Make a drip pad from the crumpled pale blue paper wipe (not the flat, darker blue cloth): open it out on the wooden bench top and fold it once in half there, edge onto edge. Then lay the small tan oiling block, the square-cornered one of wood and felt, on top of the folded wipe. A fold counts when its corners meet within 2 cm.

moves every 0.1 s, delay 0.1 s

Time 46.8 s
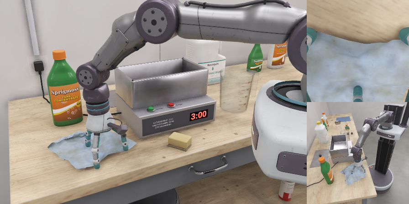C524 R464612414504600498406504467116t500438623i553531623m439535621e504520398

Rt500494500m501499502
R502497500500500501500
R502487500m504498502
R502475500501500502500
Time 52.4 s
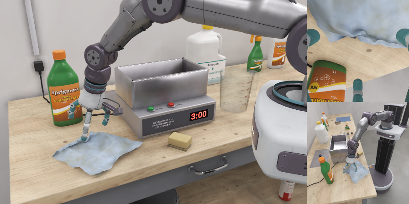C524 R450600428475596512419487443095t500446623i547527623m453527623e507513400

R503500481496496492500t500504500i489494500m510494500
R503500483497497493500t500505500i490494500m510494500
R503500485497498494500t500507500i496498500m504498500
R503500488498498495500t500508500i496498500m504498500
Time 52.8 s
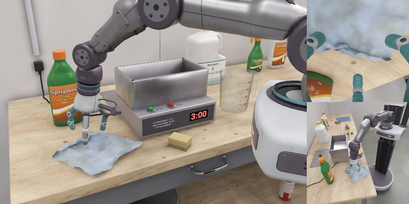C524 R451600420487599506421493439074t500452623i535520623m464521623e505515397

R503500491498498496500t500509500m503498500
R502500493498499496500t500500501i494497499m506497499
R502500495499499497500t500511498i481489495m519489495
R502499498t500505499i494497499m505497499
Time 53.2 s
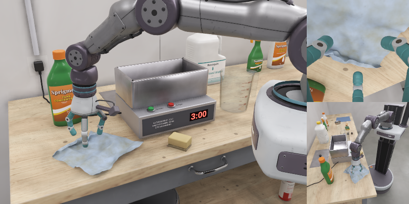C524 R452600416493600503422496438063t500459624i531518623m468518623e504518396

Rt500502500i505503501m496502501
R501499500
hold
hold
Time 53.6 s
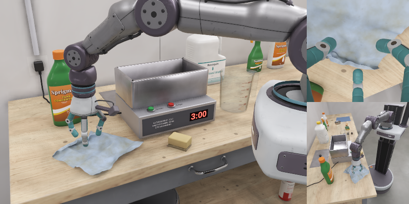C524 R452600415493600503422497437057t500463623i530517623m470517623e504517396

R502514501
R503527500500500499500
R502527501
R499520501500500500500
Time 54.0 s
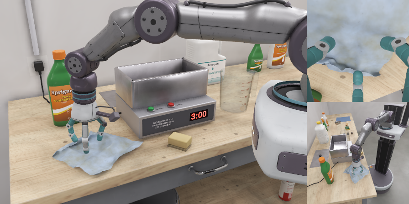C524 R453608415494600502422497437062t500462624i533519623m468519623e503525396

R500512501
R501507501t500495500i505503500m495503500
R500502501
R499501501500500501500t500494500m495503500
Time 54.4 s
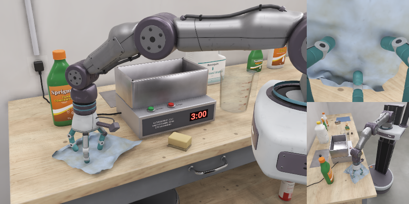C524 R452612416494600502422497437063t500461623i533519623m467519623e503529396

R498501502501500503500t500490499i510506500m494504500
R498500502502500505500m496502500
R499500501502500505500t500485499i516509500m492505500
R499500501501500504500t500495500i513507500m496503500
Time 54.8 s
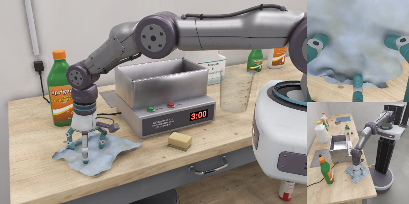C524 R451612416490599504422495437081t500451623i540523623m460523623e503526396

R499501502t500492500i518511498m490506499
R498501502500500500500t500499500i513507498m496503499
R498502502499500498500t500491500i517510496m490506499
R498501503499500497500t500498500i508505498m496502500
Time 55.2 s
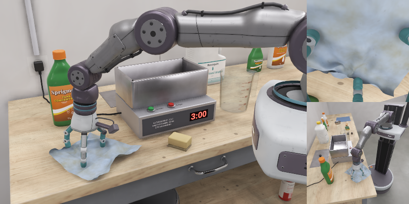C524 R450612416489599505422494437105t500443623i556532622m452528623e503529396

R498500503499500497500t500489500i505503500m490506500
R498500502t500491499i498499502
Rt500489499i497498503
R501498501t500495499
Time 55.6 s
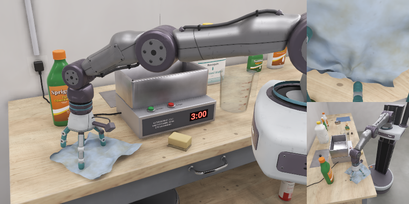C524 R448612417492600503422496437119t500432622i562536621m441534623e504537396

R501489500500500502500t500499500
R501479500501500503500t500503501i498499501
R502473500501500504500
R503474500501500504500
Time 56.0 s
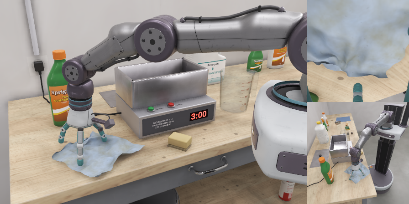C524 R448606417489599504422494437119t500430622i560535623m441534623e503523396

R502484501501500503500
hold
hold
R502500500
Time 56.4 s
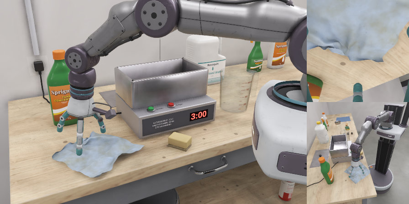C524 R448601417486599506423492437119t500431623i559534623m441534623e504518396

R502499500
hold
R500499502t500505500i495497500m506497500
R497500512501502503500t500513500i490494500m511494500
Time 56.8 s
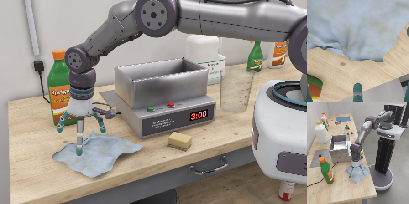C524 R448601417486599506423493437119t500431623i559534623m441534623e504518396

R493501523502504506500t500512500i490494500m511494500
R492500526502504506500t500510500i491495499m510494500
R493500524502503506500t500506500i491495500m509495500
R494500520502503506500t500505500i497498500m504497500
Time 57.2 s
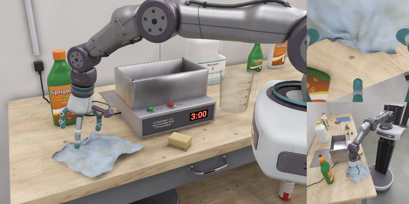C524 R445601426480597509420489441095t500445623i547527623m454527623e505523400

R495500517502503505500t500505500i496498500m504498500
R496499514502502504500t500503500i499500500m501499500
R497500511501501503500t500504501i487493500m513492500
R499500508501501502500t500501500i498499500m501499500
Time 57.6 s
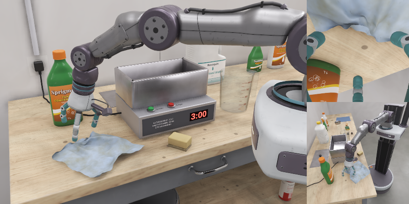C524 R443601432474596513419486443085t500450623i543525623m458524623e506526402

R500499505t500505500i493496500m507496500
R501499502t500501500i503502500m495503500
hold
Rt500499500
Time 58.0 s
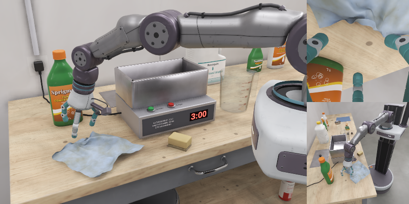C524 R442601434473595514419485444074t500454624i537521624m464521623e506528402

hold
R501501501
R501510500
R501519499
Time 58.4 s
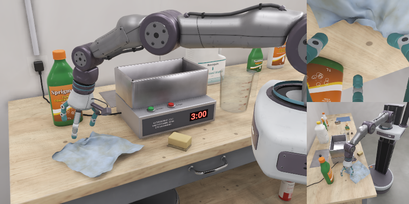C524 R442602434473595514419485444080t500453624i540523624m459524623e506531402

R502520499
R504516499
R503511500
R502507500
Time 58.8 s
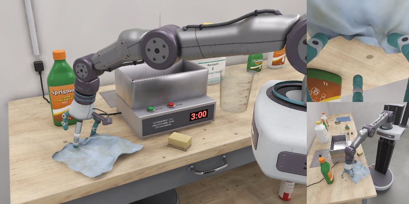C524 R442609434473595514419485444080t500453624i540523624m459524623e507536402

hold
Ri502501500
hold
Rt500500499
R502503502t500496499i507504500m496502500
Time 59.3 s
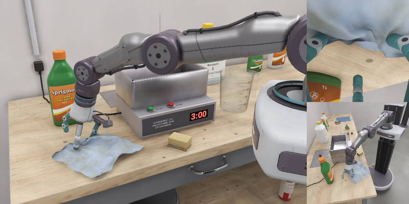C524 R442611433473595514419485444080t500453623i539523623m459524623e507539402

R502502504500502501500t500495500i508504500
R501501507500503503500t500495500i510506500m496502500
R500501509501503503500t500493500i513507499m495503499
R500501510501502503500i511506499m497502500
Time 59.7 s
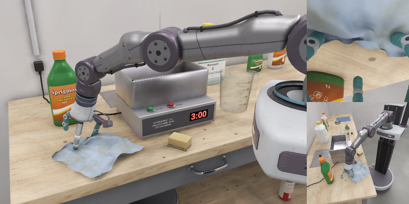C524 R442610435471595515417483446089t500448623i544526623m455526623e507538402

R499501510502502503500t500489500i513508499m493504500
R499500509502501503500t500493500i509505499m497502500
R499500509502501503500t500487498i511507498m493504500
R498500508502501503500i501501500m496503500
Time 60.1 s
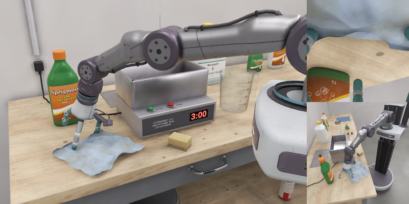C524 R441610439468593518417481448112t500439623i559534622m449529623e508537404

R498500507502501503500t500487497i502501501m491505500
R499500506501501503500t500493499i499499502
R499500504t500497501
R500498501t500502502i498499502
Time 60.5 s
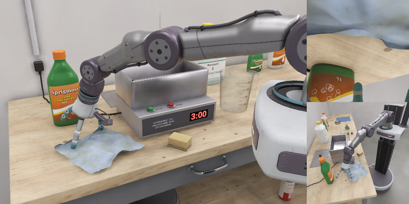C524 R441609442465592519417479448119t500427621i561536622m440535623e508538405

R502490500t500504502i497498501
R503480499t500504502i498499501
R505475498500500501500t500502501i499500500
R506476497
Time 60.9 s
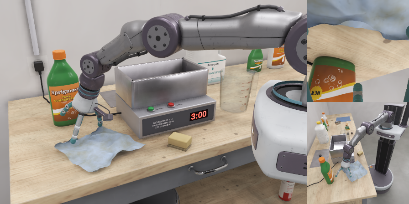C524 R441604441465591520417479448119t500431623i559534624m440535623e508530405

R504485498
hold
R501499501
hold
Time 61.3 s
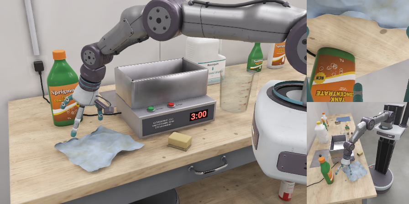C524 R442599441465591520417479449119t500431624i559534623m440535623e508522405

R502499500499502500500t500505500i495497500m506497500
R506499495492515500500t500512500i490494500m511494500
R510499490486529499500
R512500488484534498500t500509499i491495499m509495499
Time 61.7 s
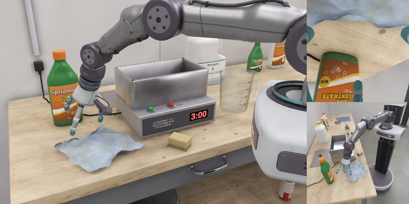C524 R444599439468593518410476464107t500440624i552530624m448530624e508521405

R512500489485534497500t500506499i491495499m509495499
R511499489487533497500t500505500i491495500m510495500
R510500490489531496500t500506500i491495500m509495500
R509500491491528496500t500507500i495497500m505497500
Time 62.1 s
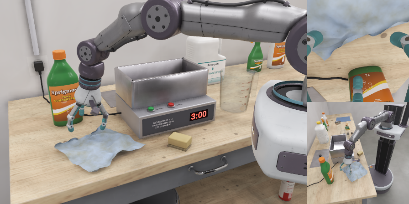C524 R448599434479597511404477517086t500448623i542524623m458524623e507520404

R509500491492526496500t500508500i496498500m504498500
R508499492493524497500t500502500i499499500m501499500
R507499493495521497500t500505500i487493498m513493498
R506499495496517497500t500501500i499499500m501499500
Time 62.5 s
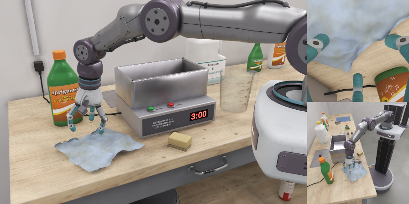C524 R451599430487599507417486553074t500454623i537522623m463521623e507522403

R505500497497512498500t500503500
R503500498499506499500
hold
Rt500501500
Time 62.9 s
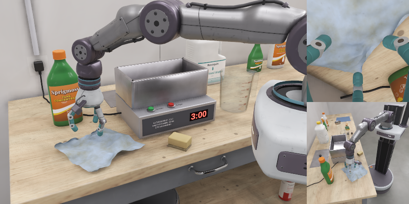C524 R453599429491599505425490566070t500458623i536521623m464521623e506522402

R502499501500500500500
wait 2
R499514502
R498527503
R499527503
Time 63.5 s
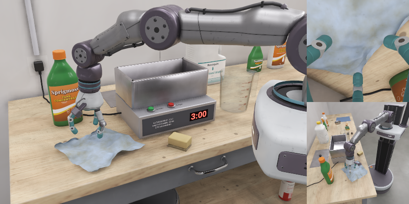C524 R452604429491599505425490566070t500458623i536521623m464521623e506526402

R500520501e505545498
R502512500e503529499
R503507499t500496500i504502500m496502500e500505500
R503502499500500500500e498498501
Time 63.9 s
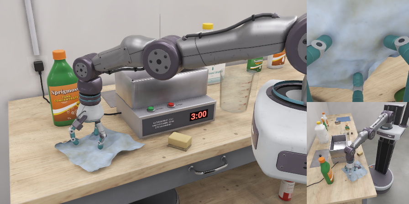C524 R452611430491599505425490566070t500458623i536521623m464521623e508542402

R503501498499500499500t500494500i505503500m495503500e501502498
R503501498t500490500i506503500m494503500e498499501
R504500498499500499500i504502500e497492500
R504500498t500486499i507504500m493504500
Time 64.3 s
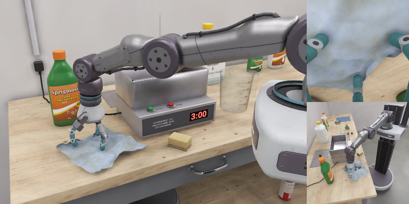C524 R453612429492600504425492566083t500452623i542524623m458524623e507541402

R503500498499500499500i504502500m496502500
R503500498t500486498i508505500m492504500
R503500498499500499500t500497500i504502500m496502500
Rt500493500i508505500m492505500
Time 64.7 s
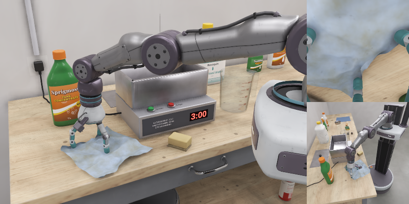C524 R454612427495600503425494566105t500436622i550529624m451529624e507539402

R503500499499500499500t500501501i504502500m496502500e502512499
R503500498t500494501i509505500m491505500e500508500
R503500498499500499500e500498498
hold
